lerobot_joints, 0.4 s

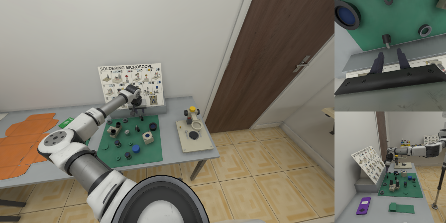R joints -59 88 95 94 102 73 143, 831 110 102, 27 1 -96, 0 100 1, 36. Torso joints 633. Base. Camera 250 -11 676, 69 -9 -72, -13 -99 0
{"j1.pos": -58.6, "j2.pos": 87.9, "j3.pos": 94.7, "j4.pos": 93.9, "j5.pos": 102.2, "j6.pos": 73.0, "j7.pos": 142.6, "grip.pos": 33, "t1.pos": 632.9, "forward.pos": 0.0, "left.pos": 0.0, "turn_left.pos": 0.0}

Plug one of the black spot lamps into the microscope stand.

{"j1.pos": -58.1, "j2.pos": 85.5, "j3.pos": 97.2, "j4.pos": 92.6, "j5.pos": 104.0, "j6.pos": 70.6, "j7.pos": 143.2, "grip.pos": 33, "t1.pos": 632.9, "forward.pos": 0.0, "left.pos": -0.1, "turn_left.pos": 0.0}
